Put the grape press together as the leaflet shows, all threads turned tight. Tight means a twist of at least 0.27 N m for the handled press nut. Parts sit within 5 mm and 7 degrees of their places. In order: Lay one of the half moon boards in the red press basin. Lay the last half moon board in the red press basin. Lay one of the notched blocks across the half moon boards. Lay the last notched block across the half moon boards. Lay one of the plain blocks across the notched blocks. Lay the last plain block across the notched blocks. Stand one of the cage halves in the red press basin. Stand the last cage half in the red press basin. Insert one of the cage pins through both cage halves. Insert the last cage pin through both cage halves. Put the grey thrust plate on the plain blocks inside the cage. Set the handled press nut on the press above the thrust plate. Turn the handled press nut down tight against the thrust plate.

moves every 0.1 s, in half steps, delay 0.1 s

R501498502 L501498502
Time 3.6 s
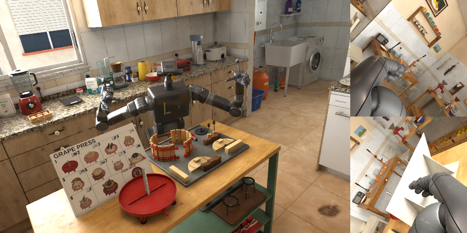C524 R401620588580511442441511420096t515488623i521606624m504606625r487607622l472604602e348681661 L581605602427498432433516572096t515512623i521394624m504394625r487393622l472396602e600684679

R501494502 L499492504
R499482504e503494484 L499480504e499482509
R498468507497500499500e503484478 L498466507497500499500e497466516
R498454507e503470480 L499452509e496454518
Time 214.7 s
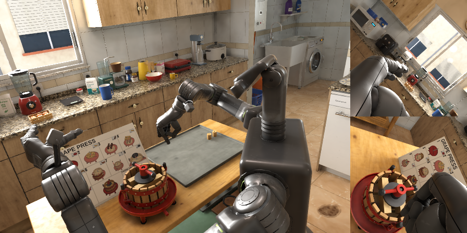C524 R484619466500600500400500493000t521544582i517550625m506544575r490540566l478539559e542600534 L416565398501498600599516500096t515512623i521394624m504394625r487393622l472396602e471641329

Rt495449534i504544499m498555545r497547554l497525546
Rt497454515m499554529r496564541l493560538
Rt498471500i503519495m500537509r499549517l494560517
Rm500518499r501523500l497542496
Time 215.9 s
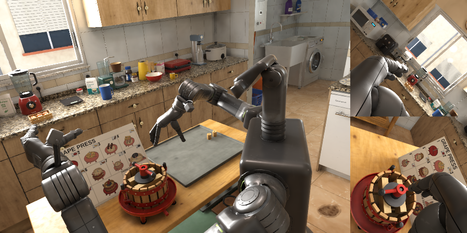C524 R484619466500600500400500493096t515488623i521601626m504606625r487606622l473602603e542600534 L416566398501498600599516500096t515512623i521394624m504394625r487393622l472396602e471641329

hold
hold
hold
hold
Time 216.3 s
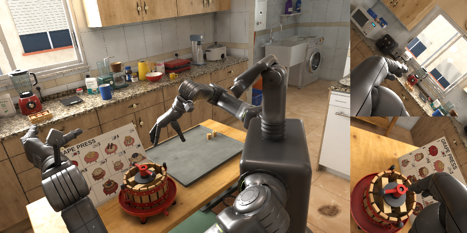C524 R484619466500600500400500493096t515488623i521601626m504606625r487606622l473602603e542600534 L416565398501498600599516500096t515512623i521394624m504394625r487393622l472396602e471641329

done
